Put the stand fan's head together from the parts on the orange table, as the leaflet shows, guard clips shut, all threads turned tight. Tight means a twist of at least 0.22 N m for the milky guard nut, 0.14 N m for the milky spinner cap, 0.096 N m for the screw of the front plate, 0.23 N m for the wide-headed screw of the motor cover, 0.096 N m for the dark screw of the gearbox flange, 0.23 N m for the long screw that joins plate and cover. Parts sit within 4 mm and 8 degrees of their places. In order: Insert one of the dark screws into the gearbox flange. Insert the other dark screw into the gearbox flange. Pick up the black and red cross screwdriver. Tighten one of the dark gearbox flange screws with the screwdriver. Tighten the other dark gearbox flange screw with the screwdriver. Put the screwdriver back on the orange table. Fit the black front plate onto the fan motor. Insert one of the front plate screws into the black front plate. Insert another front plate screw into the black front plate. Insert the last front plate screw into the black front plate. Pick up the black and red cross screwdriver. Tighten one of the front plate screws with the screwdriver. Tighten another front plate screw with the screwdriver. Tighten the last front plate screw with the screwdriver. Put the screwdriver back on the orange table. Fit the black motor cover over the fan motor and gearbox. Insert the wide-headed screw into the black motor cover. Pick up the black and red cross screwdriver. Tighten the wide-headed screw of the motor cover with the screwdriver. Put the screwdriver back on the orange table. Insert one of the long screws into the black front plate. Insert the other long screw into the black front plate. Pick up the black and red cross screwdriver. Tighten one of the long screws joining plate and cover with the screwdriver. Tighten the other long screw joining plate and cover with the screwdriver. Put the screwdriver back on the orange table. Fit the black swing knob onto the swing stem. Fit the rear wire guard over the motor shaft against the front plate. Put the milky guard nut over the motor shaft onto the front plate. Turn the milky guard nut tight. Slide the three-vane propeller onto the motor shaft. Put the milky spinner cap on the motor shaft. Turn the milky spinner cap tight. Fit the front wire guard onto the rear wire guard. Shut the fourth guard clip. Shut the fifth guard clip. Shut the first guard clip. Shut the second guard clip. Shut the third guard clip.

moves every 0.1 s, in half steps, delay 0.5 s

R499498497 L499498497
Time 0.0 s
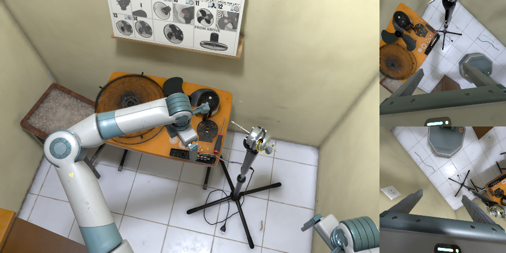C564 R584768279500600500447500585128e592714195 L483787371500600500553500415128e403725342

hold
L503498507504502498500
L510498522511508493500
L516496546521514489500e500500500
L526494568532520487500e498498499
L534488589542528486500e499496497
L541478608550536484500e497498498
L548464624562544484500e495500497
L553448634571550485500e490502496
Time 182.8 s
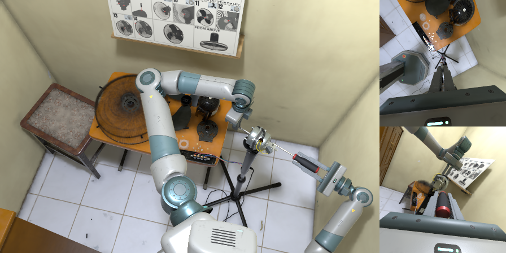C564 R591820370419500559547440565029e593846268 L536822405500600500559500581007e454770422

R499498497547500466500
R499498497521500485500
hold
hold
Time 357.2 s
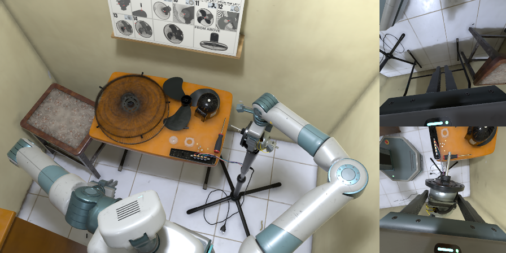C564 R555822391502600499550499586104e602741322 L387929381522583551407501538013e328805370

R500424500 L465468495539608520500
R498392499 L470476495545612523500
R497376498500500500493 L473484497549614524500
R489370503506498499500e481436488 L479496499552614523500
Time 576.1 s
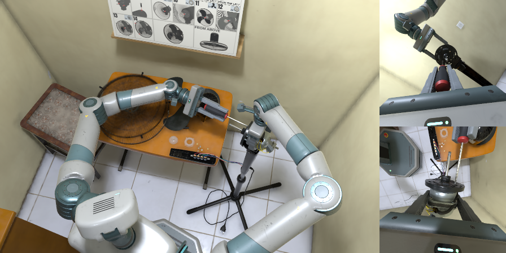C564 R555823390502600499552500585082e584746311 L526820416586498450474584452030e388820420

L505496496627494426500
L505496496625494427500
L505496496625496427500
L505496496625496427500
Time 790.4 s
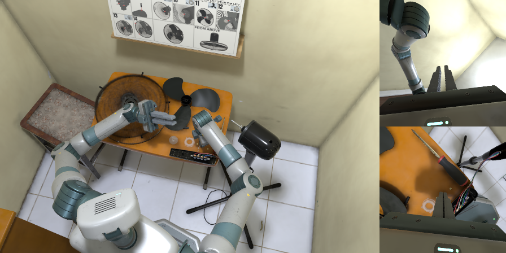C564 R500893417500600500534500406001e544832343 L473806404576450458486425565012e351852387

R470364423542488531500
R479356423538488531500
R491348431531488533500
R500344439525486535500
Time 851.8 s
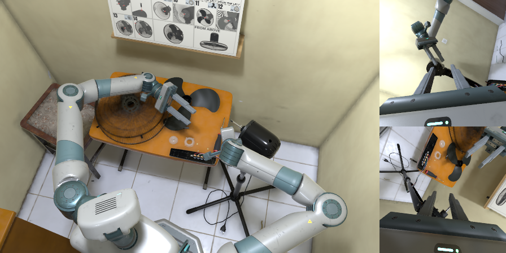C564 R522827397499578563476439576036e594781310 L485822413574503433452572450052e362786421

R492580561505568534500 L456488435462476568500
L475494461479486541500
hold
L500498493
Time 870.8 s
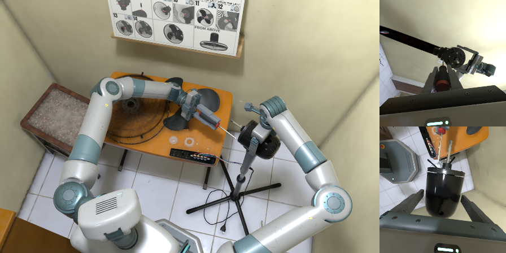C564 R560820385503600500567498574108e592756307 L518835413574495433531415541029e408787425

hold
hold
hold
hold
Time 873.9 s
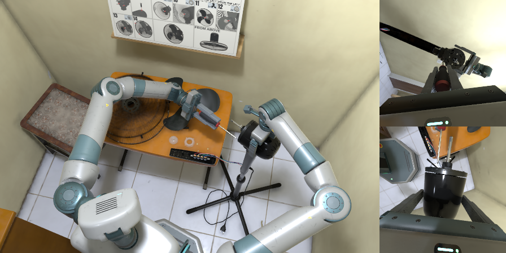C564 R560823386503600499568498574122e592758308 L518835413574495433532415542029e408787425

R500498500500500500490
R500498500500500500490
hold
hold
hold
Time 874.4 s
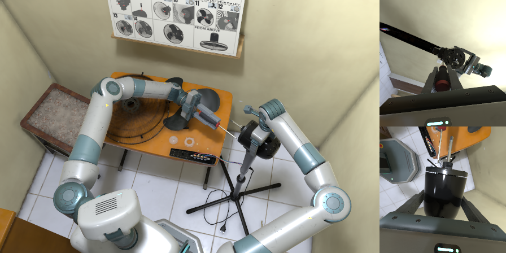C564 R560823385503600499567499574108e592758308 L518835413574495433532415542029e408787425

hold
L503498495
L508498491
L512498489500502500500
L512498489
L508498491
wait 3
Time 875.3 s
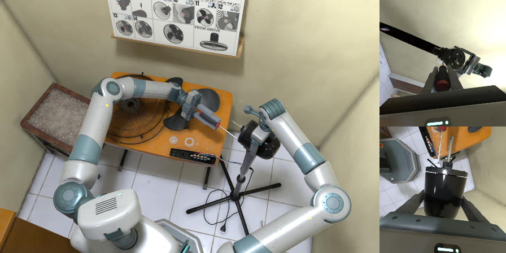C564 R560823385503600499567499574108e592758308 L519835413574495433532415542029e409787425

hold
hold
hold
L498498496
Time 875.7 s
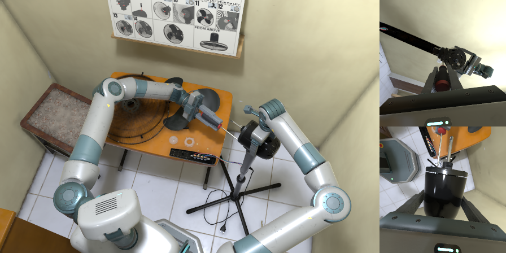C564 R560823385503600499567499574108e592758308 L520835412574495433532415542029e410787425

hold
hold
hold
L500498500498500499500
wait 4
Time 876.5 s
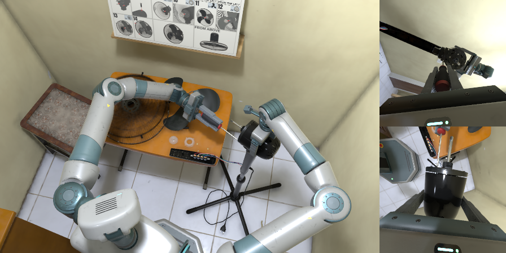C564 R560823385503600499567499574108e592758308 L520835411574495433532415542029e410787425

L501498498
hold
hold
hold
hold
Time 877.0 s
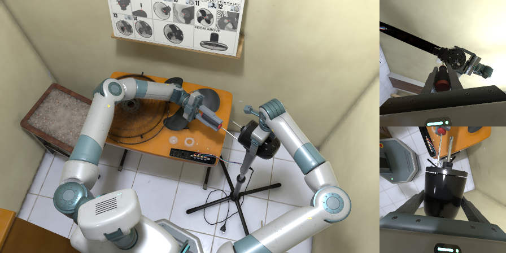C564 R560823385503600499567499574108e592758308 L520835412574494433532415543029e410788425

hold
L500498496
L504496493
L509496489
L508496491
hold
L504496493
hold
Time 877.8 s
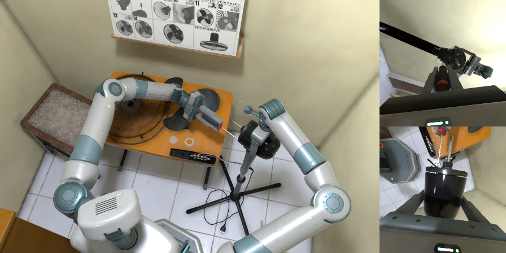C564 R560823385503600499567499574108e592758308 L520835411574494433532415543029e410788425

hold
L504496493533496469500
L506496494566494440500
L506496494592492416500
L506496494602490408500e484542499
L504496493605490403500e485540498
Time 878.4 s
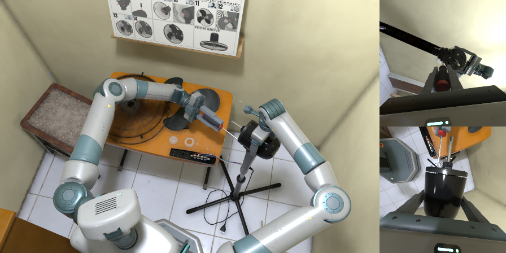C564 R560823385503600499567499574108e592758308 L521835411574494433532415543029e410787425

L504496493608490402500e483542497
L504496493608490402500e480546495
L504496493608490402500e483548494
L504496493609490401500
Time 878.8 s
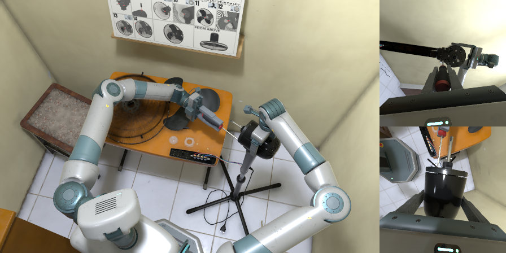C564 R560823385503600499567499575108e592758308 L521835411574494433504401512029e407792425

L504496493611490402500
L504496493611490402500
L504496493611490402500
L504498493609490401500e493550489
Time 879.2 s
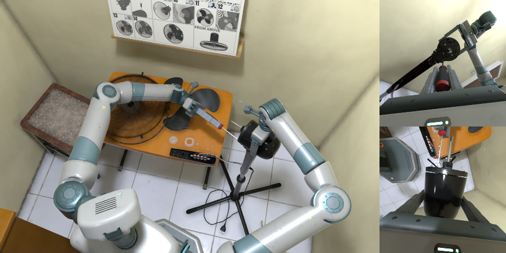C564 R560823385503600499567499575108e592758308 L521835411574494433455421458029e403798425

L504498493609490401500
L504498493609488401500
L504498493611488402500
L504498493612488400500
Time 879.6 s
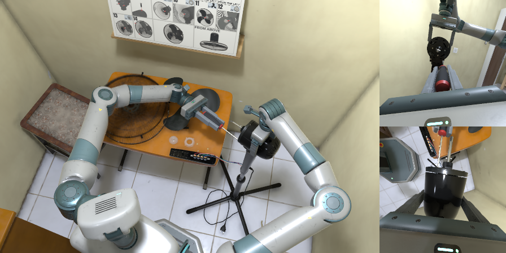C564 R560823385503600499567499575108e592758308 L521834411574494433432498426029e400805423

L504498493612488400500e501554484
L504498493609488401500e497550482
L506498494609488401500
L506498494609488401500
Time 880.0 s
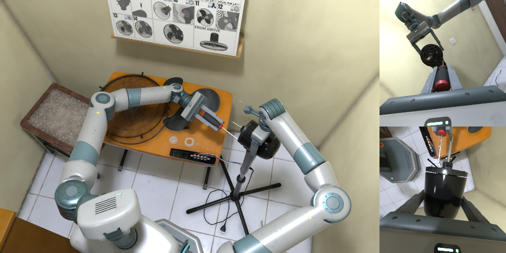C564 R560823385503600499567499575108e592758308 L521834411574494433450562439029e397812422

L506498494609490401500
L506498494609488401500
L506498494609488401500
L506498494610488399500e512548477
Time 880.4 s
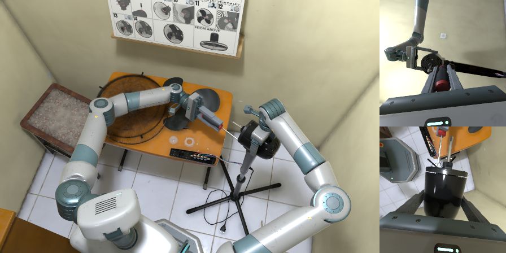C564 R560823385503600499567499575108e592758308 L521834410574494433497599488029e396819419

L506498494610490399500
L506498494610490399500
L506498494609490401500
L506498494609490401500
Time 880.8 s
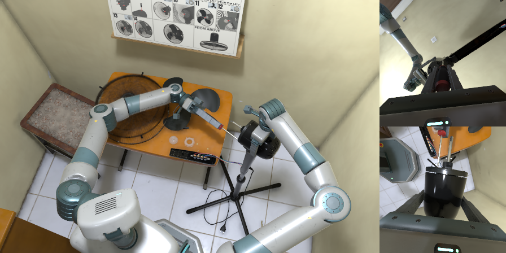C564 R560823385503600499567499575108e592758308 L521835410574494433545578543029e396827416

L506498494604490405500
L506498494577492430500
L506498494545496458500
hold
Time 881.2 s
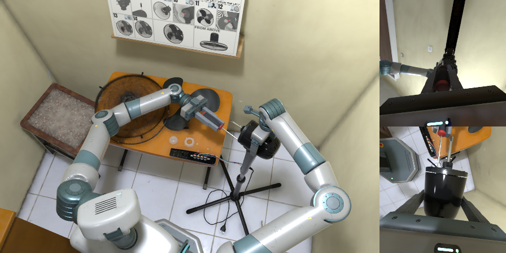C564 R560823385503600499567499574108e592758308 L521835410574494433568510573029e398834412

hold
hold
hold
L498496499501498498500
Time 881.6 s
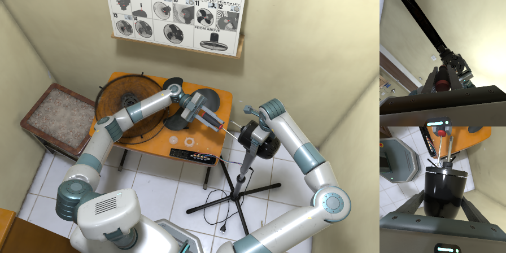C564 R560823385503600499567499574108e592758308 L521835410574494433553443563029e400839409

L492498505495498504500
L492498505469502528500e494484510
L492498505435504556500e491472518
L494498501411508579500
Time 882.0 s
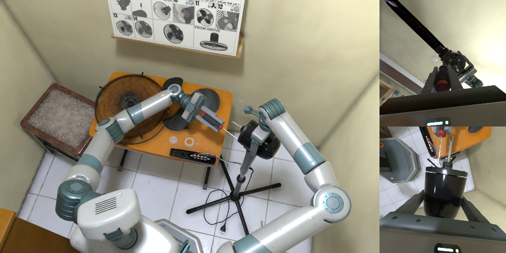C564 R560823385503600499567499574108e592758308 L521835410574494433551439561029e400839409

L496498500399508590500
L498498499394510594500
L498496499393510596500
L498496499392510598500
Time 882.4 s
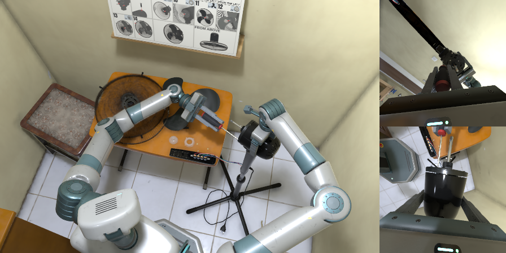C564 R560823385503600499567499574108e592758308 L521835411574493433557454568029e399838410

L498496499392508598500e494454525
L498496499392508598500
L498498499393508596500
L498496499393510596500
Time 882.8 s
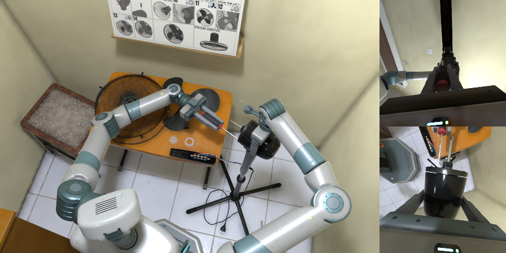C564 R560823385503600499567499574108e592758308 L520835411574493433566527570029e397832413

L498496499393510596500e506450520
L498496499392510598500
L500498500392510598500
L500498500392510598500
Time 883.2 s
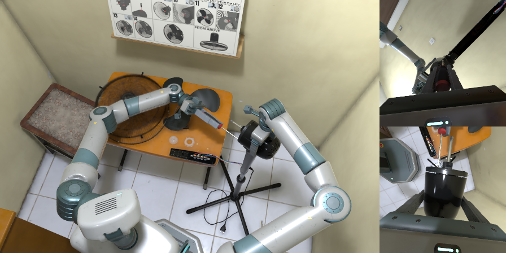C564 R560823385503600499567499574108e592758308 L520835411574494434536588532029e395825417

L500498500393508596500e515452517
L500498500393508596500
L500498500393508596500
L500498500392510598500
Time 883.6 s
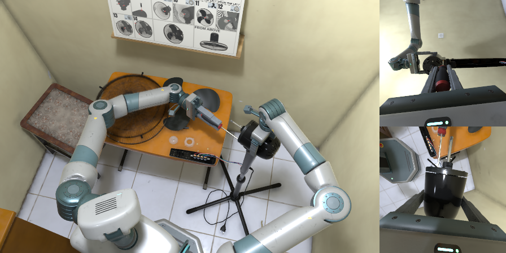C564 R560823385503600499567499574108e592758308 L520834411574494433485596475029e396817420

L498498499392510598500
L500498500392510598500e527454510
L500500500393510596500
L501500498393510596500
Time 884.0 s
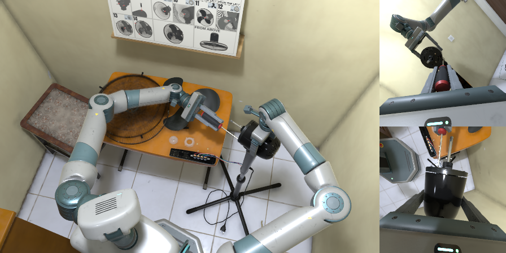C564 R560823385503600499567499574108e592758308 L520834411575494434444547432029e397810422

L499500497393510596500
L499498497393510596500e533458504
L498500499396508591500
L498500499424506568500
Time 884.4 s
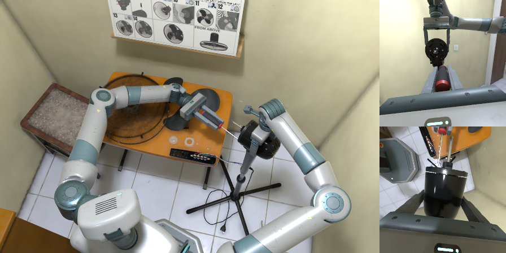C564 R560823385503600499567499574108e592758308 L521834412574494433435470430029e400803424

hold
L498498499482502517500
hold
hold
